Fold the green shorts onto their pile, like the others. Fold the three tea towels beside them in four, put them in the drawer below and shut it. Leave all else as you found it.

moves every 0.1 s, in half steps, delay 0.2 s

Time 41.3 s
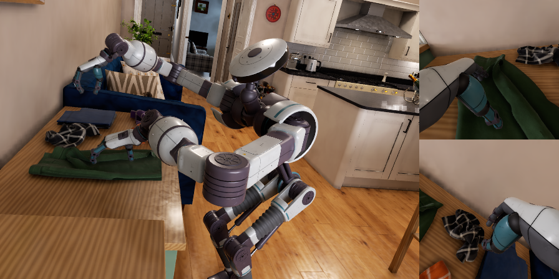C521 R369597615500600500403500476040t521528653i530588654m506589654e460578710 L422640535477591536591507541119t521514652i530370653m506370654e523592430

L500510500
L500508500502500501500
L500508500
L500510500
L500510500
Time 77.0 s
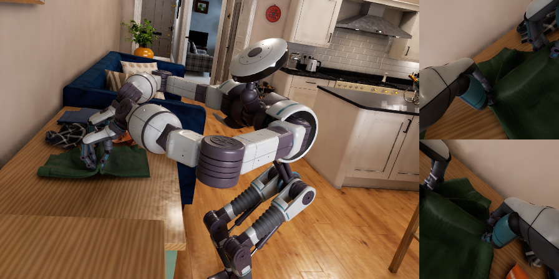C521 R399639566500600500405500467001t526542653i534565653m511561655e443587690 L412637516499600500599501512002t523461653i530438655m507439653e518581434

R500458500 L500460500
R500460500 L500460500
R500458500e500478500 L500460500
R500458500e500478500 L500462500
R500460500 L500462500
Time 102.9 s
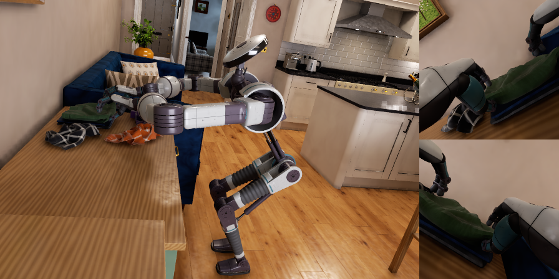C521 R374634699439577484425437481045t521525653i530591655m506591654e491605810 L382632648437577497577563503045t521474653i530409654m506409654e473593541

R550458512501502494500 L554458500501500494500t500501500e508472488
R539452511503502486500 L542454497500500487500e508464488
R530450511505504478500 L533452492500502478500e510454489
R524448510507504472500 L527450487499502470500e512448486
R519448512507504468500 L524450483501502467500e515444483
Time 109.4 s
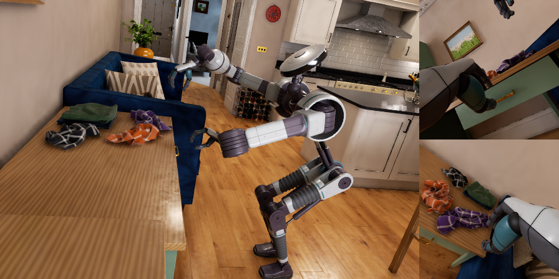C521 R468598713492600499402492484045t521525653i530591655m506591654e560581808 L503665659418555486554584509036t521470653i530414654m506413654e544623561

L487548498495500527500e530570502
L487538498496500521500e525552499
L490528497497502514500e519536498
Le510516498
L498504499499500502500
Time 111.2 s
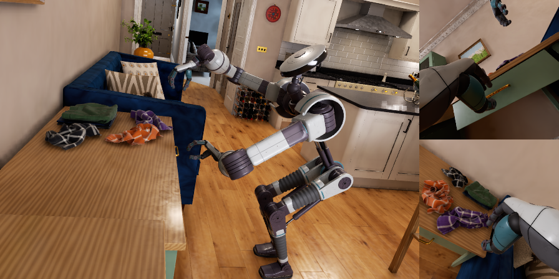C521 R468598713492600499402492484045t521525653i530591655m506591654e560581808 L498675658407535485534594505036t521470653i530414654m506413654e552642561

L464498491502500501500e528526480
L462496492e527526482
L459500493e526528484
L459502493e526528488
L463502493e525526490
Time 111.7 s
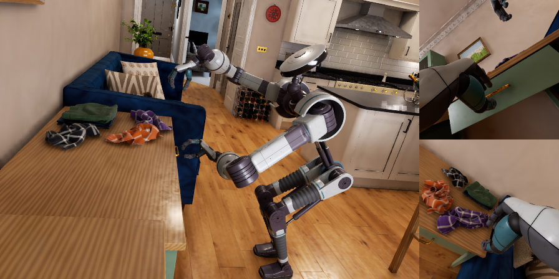C521 R468598713492600499402492484045t521525653i530591655m506591654e560581808 L488675656407535484534594506036t521470653i530414654m506413654e559649557

L468502493e516516495
L476504495e504504497
L483504498
L491502500
hold
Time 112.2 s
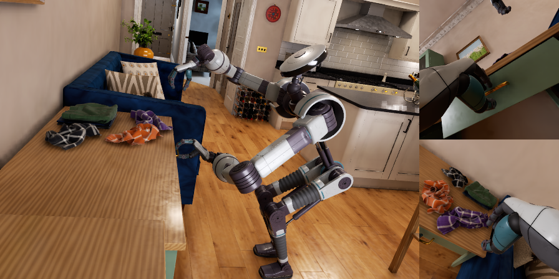C521 R468598713492600499402492484045t521525653i530591655m506591654e560581808 L481676655407534485534594506036t521470653i530414654m506413654e562652556

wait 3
Lt500497500i500501500m500501500
Lt500494500i500504500m500504500
hold
Lt500495500i500504500m500504500
Lt500496500i500504500m500504500
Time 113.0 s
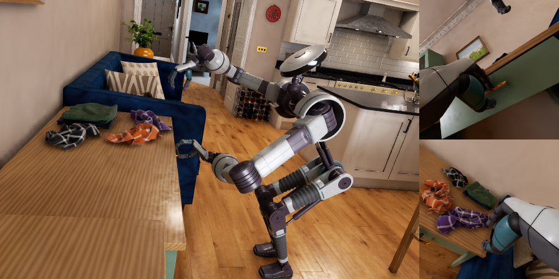C521 R468598713492600499402492484045t521525653i530591655m506591654e560581808 L480676655407534485534594506027t522465653i530417654m506417654e562652556

Lt500496500i500504500m500504500
Lt500496500i500504500m500504500
Lt500495500i500504500m500504500
Lt500495500i500504500m500504500
Lt500495500i500505500m500504500
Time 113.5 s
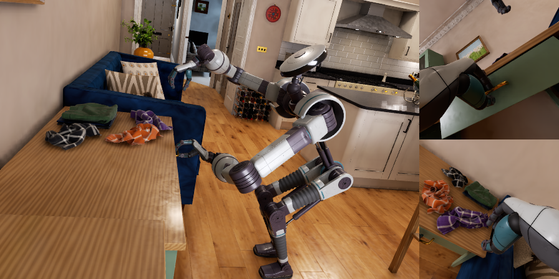C521 R468598713492600499402492484045t521525653i530591655m506591654e560581808 L480676655407534485534594506016t522459653i530423654m506422654e562652556

Lt499495500i500505500m500505500
Lt499495500i500505500m500505500
Lt500495500i500505500m500505500
Lt500497500i500500499m500499500
Lt501487495i500508497m500504498
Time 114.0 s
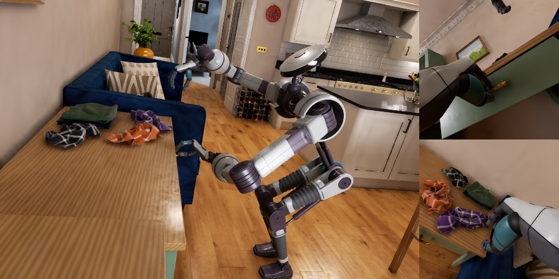C521 R468598713492600499402492484045t521525653i530591655m506591654e560581808 L480675655407534485534594506004t521453654i530429655m506428655e562652556

Lt503474489i499517493m500508496
Lt505465483i499524490m501513494
Lt504468484
Lt504469485i500523490
Lm500510495
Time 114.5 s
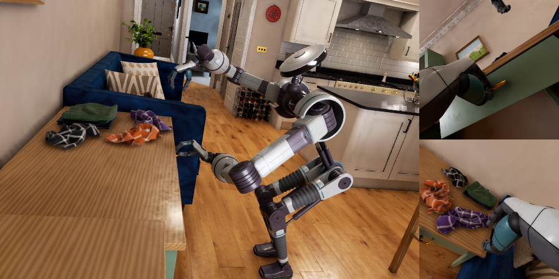C521 R467598713492600499402492484045t521525653i530591655m506591654e560581808 L479676655407535485534594506000t521447652i527431654m507431654e562652556

hold
Lm500508496
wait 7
Lt504471486i504522490
hold
hold
L513494502
L517494502
L521494502
L523494503
L523494503t503471486i504523489
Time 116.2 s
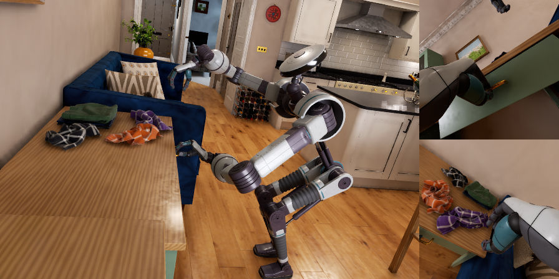C521 R467598713492600499402492484045t521525653i530591655m506591654e560581808 L480676655407535485534594506000t521447651i525432653m506433653e562652556

L523494503
L525494504
L525494504
L525492504
L523492503e500498500
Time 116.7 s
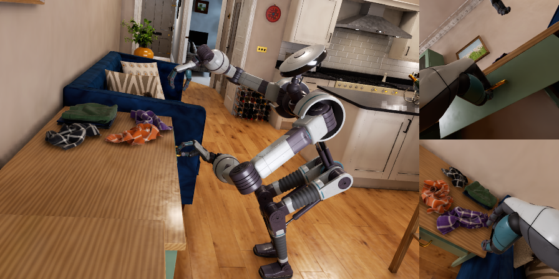C521 R467598713492600499402492484045t521525653i530591655m506591654e560581808 L483677655407535485534594506000t521447651i527432653m506433653e563653556

L523494503
L522494505
L522494505
hold
hold
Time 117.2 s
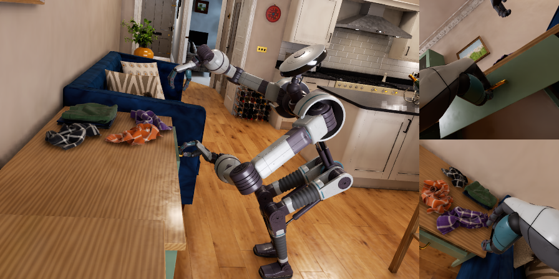C521 R467598713492600499402492484045t521525653i530591655m506591654e560581808 L486677656407535485534594506000t521447651i527432653m506433653e563654556

hold
L516492504t505469485i502521491
L523492503
L533492505
L542492510
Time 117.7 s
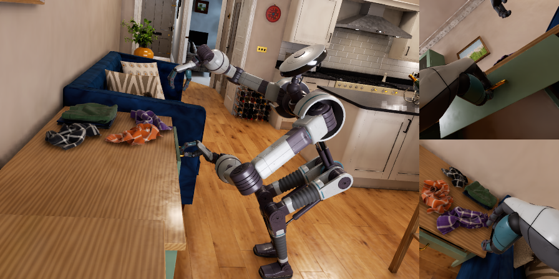C521 R467598713492600499402492484045t521525653i530591655m506591654e560581808 L487677655408535484534594506000t523446651i536433654m506433653e564654555

L550492512
L556492513
L560492514
L560492514
L563490514
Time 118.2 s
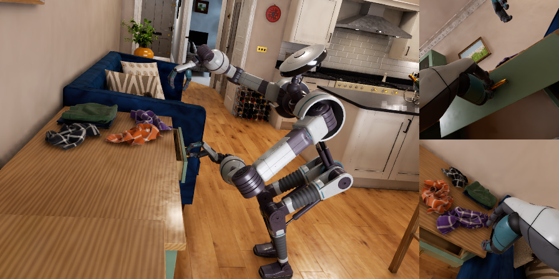C521 R467598713492600499402492484045t521525653i530591655m506591654e560581808 L497677657408535484534594507000t523446651i537433654m506434653e567658555

L562490515
L560490514
L560490514
L560490514
L563490514
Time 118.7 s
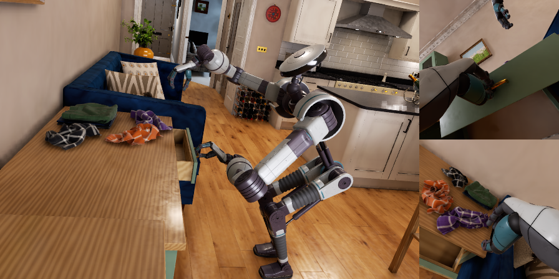C521 R467598713492600499402492484045t521525653i530591655m506591654e560581808 L509677658408535484534594507000t523446651i536433654m506434653e571663556

L563490514
L562490515
L560490514
L560490514
L560490514
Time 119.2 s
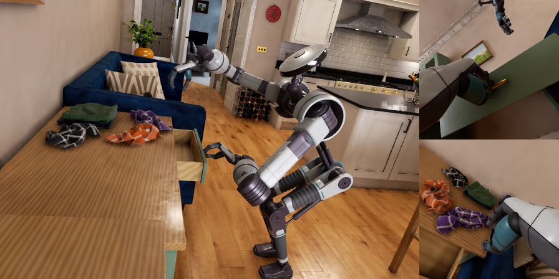C521 R467598713492600499402492484045t521525653i530591655m506591654e560581808 L521677660408535484534594507000t523446651i536433654m506434653e576668557

L563490514
L563490514
L561490513
L556490513
L552490513
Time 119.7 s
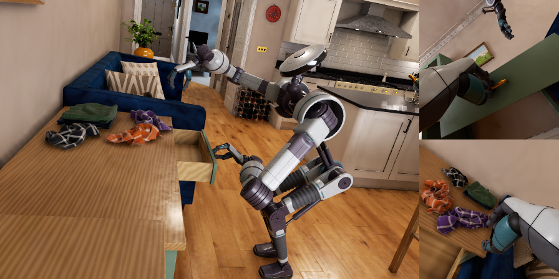C521 R467598713492600499402492484045t521525653i530591655m506591654e560581808 L534677662408535484534594507000t523446652i536433654m506434653e581673559

L546490512
L538490510
L529490508
hold
hold
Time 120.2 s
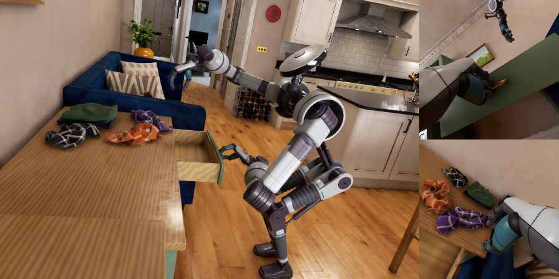C521 R467598713492600499402492484045t521525653i530591655m506591654e560581808 L542677663408535484534594506000t523446652i536434654m506434653e584676560

hold
L513490506
L517490506t503470485i493518491
L521490508e517514502
L525490508e527520500
L526488506e530520499
L526488506e529518501
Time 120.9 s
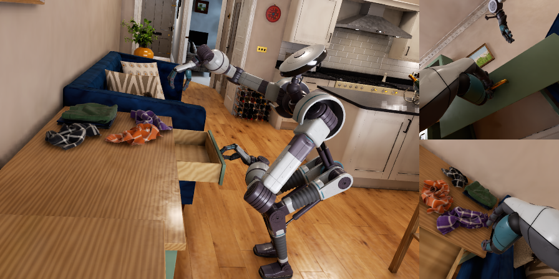C521 R467598713492600499402492484045t521525653i530591655m506591654e560581808 L543677664408535484534594506000t522446651i534433653m506434653e587679560

L524488505e531518500
L526488506e531518500
L526488506e530518502
L526488506e532518503
L524488505e533518501
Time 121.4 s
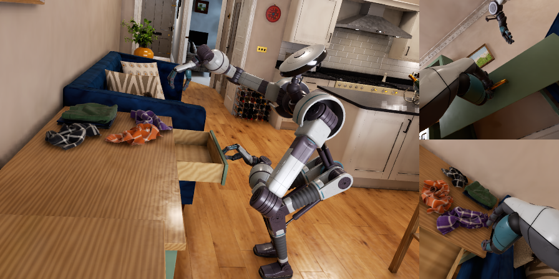C521 R467598713492600499402492484045t521525653i530591655m506591654e560581808 L546677664408535484534594506000t522446651i534433653m506434653e595683560

L524488505e533518501
L524488505e532518503
L526488506e532516503
L526488506e532516503
L526488506e534516504
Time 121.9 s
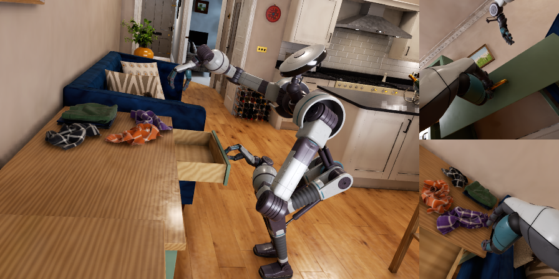C521 R467598713492600499402492484045t521525653i530591655m506591654e560581808 L549677665408535484534594506000t522446651i534433653m506434653e603687560

L524488505e534516504
L524488505e535514502
L524488505e535514502
L526488506e536514505
L526488506e536514505
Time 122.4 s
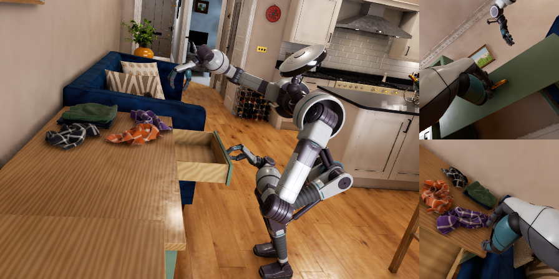C521 R467598713492600499402492484045t521525653i530591655m506591654e560581808 L552677665408535484534594506000t522446651i534433653m506434653e611691560

L524488505e536512505
L524488505e536512505
L526486506e536512505
L526486506e536512505
L526486506
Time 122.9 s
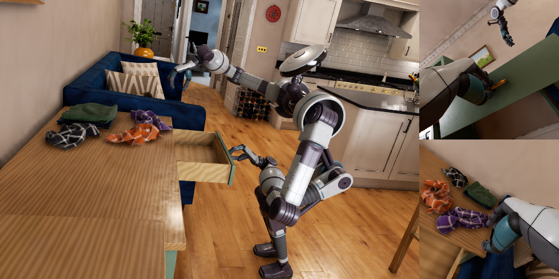C521 R467598713492600499402492484045t521525653i530591655m506591654e560581808 L555677666408535484534594506000t522446651i534433653m506434653e620693561

L524486505
L524486505
L524486505
L526486506
L526486506
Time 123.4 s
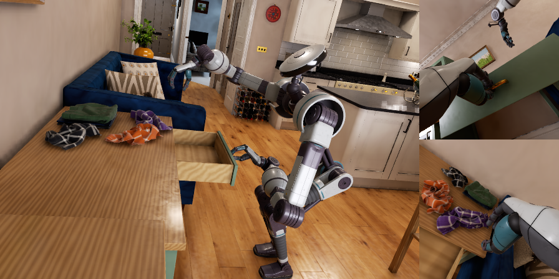C521 R467598713492600499402492484045t521525653i530591655m506591654e560581808 L558677666408535484534594506000t522446651i534433653m506434653e624695561

L526486506
L526486506
L526486506
L524486505
L524486505
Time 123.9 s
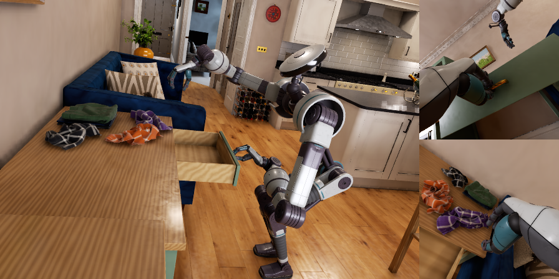C521 R467598713492600499402492484045t521525653i530591655m506591654e560581808 L561677667408535484534594506000t522446651i534433653m506434653e626695562

L526486506
L526486506
L526486506
L524486505
L524486505e502502505
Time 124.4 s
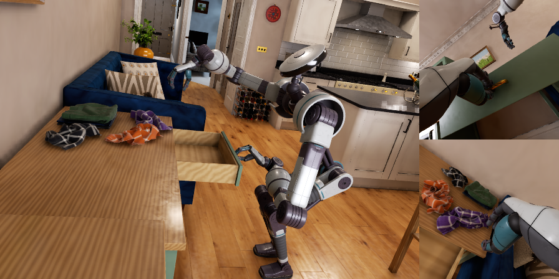C521 R467598713492600499402492484045t521525653i530591655m506591654e560581808 L564677667407535484534594506000t522446652i534433653m506434653e628696562

L526484506
L526484506
L526486506
L526486506
L526484506e520506505
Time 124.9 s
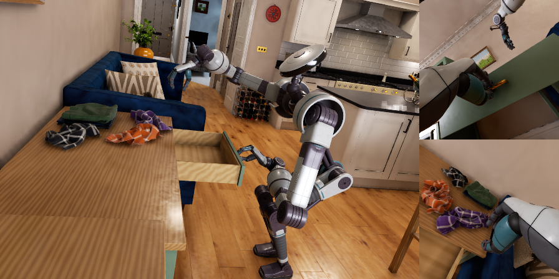C521 R467598713492600499402492484045t521525653i530591655m506591654e560581808 L568677668408535484534594506000t522446652i534433653m506434653e629696563

L529484505e533508505
L502498501500500500500e494498499
hold
Li495520491
L508494502m500506497
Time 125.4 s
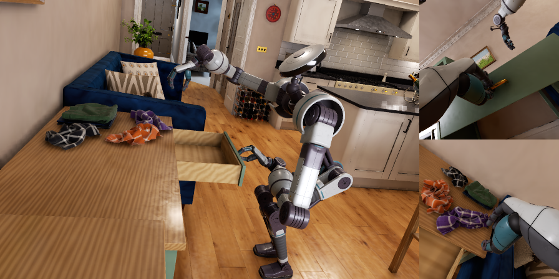C521 R467597713492600499402492484045t521525653i530591655m506591654e560581808 L567678668408535484534594506000t522444651i534434653m506436652e629696563

hold
hold
L502500501
hold
L503498499
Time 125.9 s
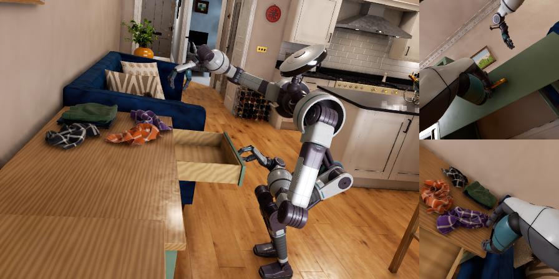C521 R467598713492600499402492484045t521525653i530591655m506591654e560581808 L567678668408535484534594506000t522444651i533434653m506436652e629696563

hold
L500500500
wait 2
Lt504474486i496519491
L500500500
Li494517492m500505498
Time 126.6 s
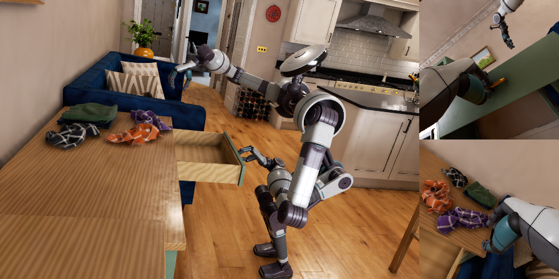C521 R467598713492600499402492484045t521525653i530591655m506591654e560581808 L567678668408535484534594506000t522442650i535435653m506436651e629696563

Lm500504498
Lt503476487
Lt504477487i495517492
Lt505478487m500503498
Lt503484491i497514494m499502499
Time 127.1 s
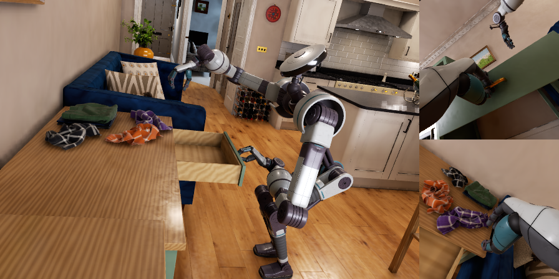C521 R467598713492600499402492484045t521525653i530591655m506591654e560581808 L566678668408535484534594507000t521440649i534435653m506437651e628696563

Lt499497497i497502499m499499500
Lt497503499i499496501m499497501
Lt497503499i500496501m499497501
Lt498503500i501496501m499497501
Lt498502500m499497501
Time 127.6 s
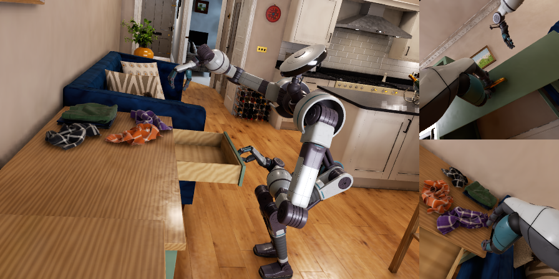C521 R467598713492600499402492484045t521525653i530591655m506591654e560581808 L567678668408535484534594506000t520444648i536432654m504435651e628696563

Lt499503500i500497500m500497500
Lt500510502i499493500m500492501
Lt501517504i499490501m500488502
Lt501519504i497487501m501486502
Lt501516503i498488501m502487502
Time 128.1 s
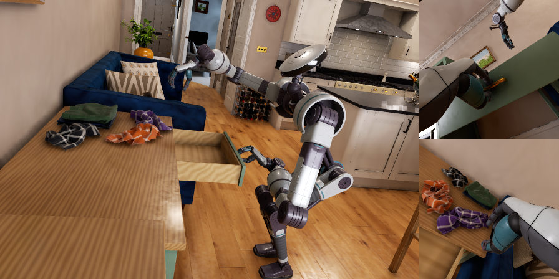C521 R467598713492600499402492484045t521525653i530591655m506591654e560581808 L567678668408535484534594506003t519451649i536426654m503429652e629696563

Li496488501
Lt501505501i496489501
Li496490501
Li496491501
Lt501500500i497491501
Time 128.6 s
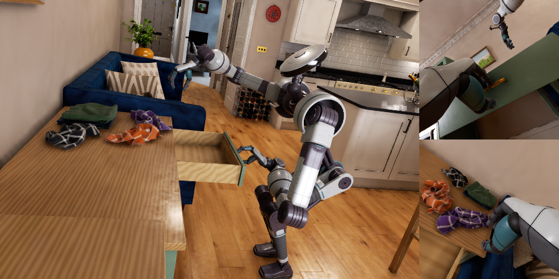C521 R468598713492600499402492484045t521525653i530591655m506591654e560581808 L567678668407535485534594506034t520470653i530416654m505414655e629696563

Li498491501
Li499491501
Li499491501
Li500491501
Li500490501
hold
Li501490502
hold
Li501490502
Li502490502
hold
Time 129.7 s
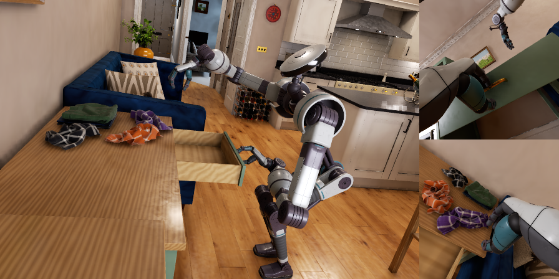C521 R468597713492600499402492484045t521525653i530591655m506591654e560581808 L568678668407535484534594506036t521470653i529413654m505414655e629696563

hold
L502494501i502490502
L513490502
L520490501500500500500
L524494501i500501500e535506502
L528496503i499508499e555508503
L530496504i499509498e549508505
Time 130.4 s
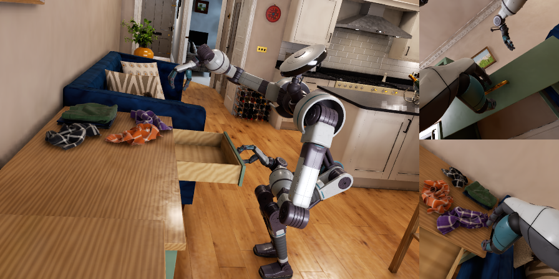C521 R467598713492600499402492484045t521525653i530591655m506591654e560581808 L572676668407535484534594506040t521470653i531405656m505414655e633697563

L528498503i499507499e528504503
L524498501
L520498501
L513498502
L506500501
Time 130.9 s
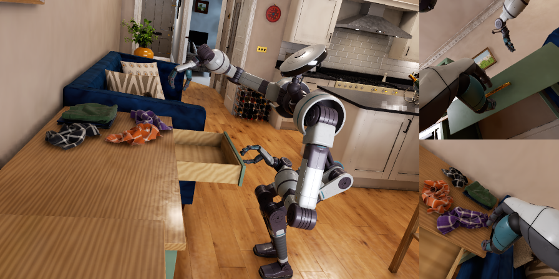C521 R467598713492600499402492484045t521525653i530591655m506591654e560581808 L578676668407534484534594506036t521470653i530414655m505414655e641698564

hold
hold
hold
R500496500 L500496500e513498500
R500486500e494512495 L500486500e548490502
R502472501e489514490 L500474500e574478504
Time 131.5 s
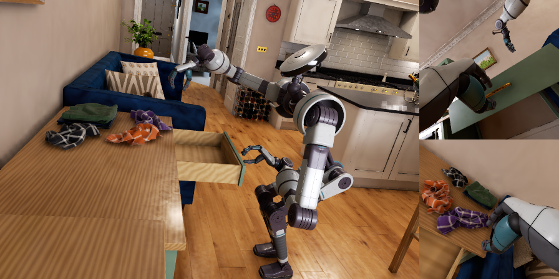C521 R467598713492600499402492484045t521525653i530591655m506591654e560581808 L579676669407534484534594506036t521470653i530414655m505414655e642698564

R503460499e488506487 L500462500499500502500e580466505
R501448498e488494485 L500452500e574460508
R501444498e486490484 L500446500e567458509
R500450500502500501500e489486486 L500448500e554458509
R500456500e495482488 L500454500e539458506
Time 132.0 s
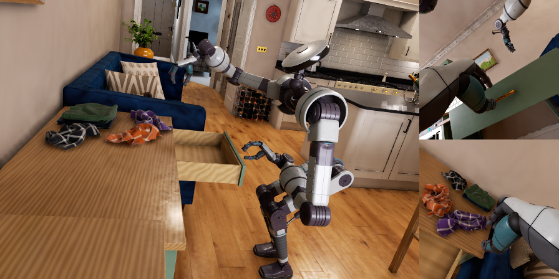C521 R468587713492600499402492484045t521525653i530591655m506591654e557581805 L579666669407534484533594505036t521470653i530414655m505414655e661690566

R498458499e496478491 L500458500e533458505
R498456499500500500500e496476491 L500458500e531458505
R500456500e496476491 L500458500e529458505
R500456500e496476489 L500458500e527458505
R500458500e496476489 L500458500e526456506
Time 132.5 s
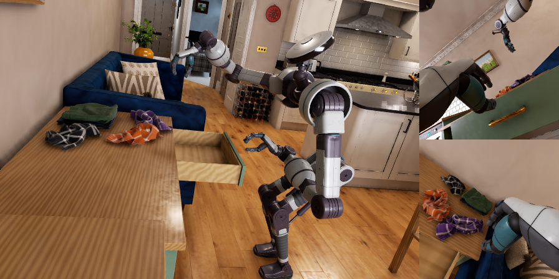C521 R468574713491600499402491484045t521525653i530591655m506591654e556575802 L579653669407534484533594505036t521470653i530414655m505414655e670679569

R500456500e496474489 L500456500e528456507
R500458500e496474489 L500456500e528456507
R500458500e496476489 L503458499e529456508
R500460500e496480487 L500460500e531456509
R498466499e496484485 L500464500e531454509
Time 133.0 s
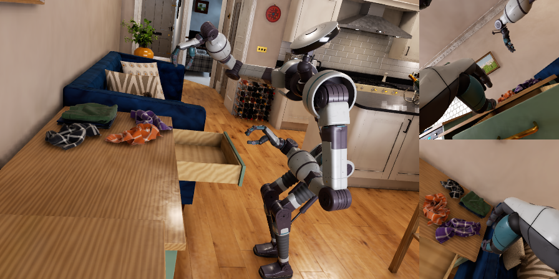C521 R468563713491600499402491484045t521525653i530591655m506591654e555569799 L579642669407534484533594505036t521470653i530414655m505414655e678667571

R498478499e500486487 L502472501e530452506
Re499500488 Le532466507
R498502499501500498500
hold
L498496499
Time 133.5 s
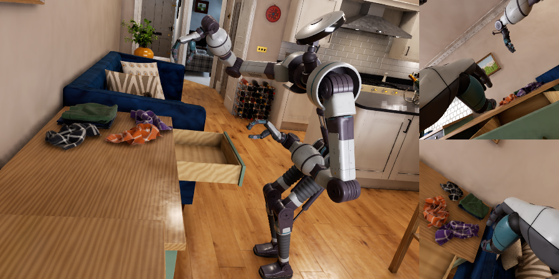C521 R468558713492600499402492484045t521525653i530591655m506591654e554567796 L579636669407534484534594505036t521470653i530414655m505414655e685658573

hold
hold
R503502499t500503500i500496500m500497500 L486498497501502498500t500501500i500501500m500501500
R502510496t500505500i500495500m500496500 L468498493503502495500t501497499i500504499m500502499
R501518494t500505500i500495500m500496500 L445498488502502492500t500499500i500502500m500502500
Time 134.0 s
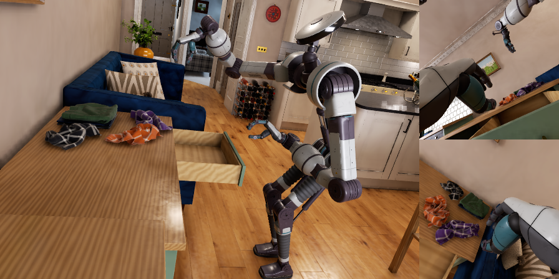C521 R467558713492600499402492484045t521525653i530591655m506591654e554567796 L579636669407534484534594505036t521470653i530414655m505414655e685658573

R502524492t500501500i500499500m500499500 L429498485500502491500t500498500i500502500m500501500
R503530490t500506499i500495499m500498500 L414498479501504489500t500494499i500504499m500503499
R502534487t500501500i500498500m500499500 L405498475502504487500t500501500i500499500m500501500
R501538485t500502500 L403496471504504488500t500501500i500498500
R502540483498498499500t500508498i500495499m500497499 L404498468503504486500e440506490
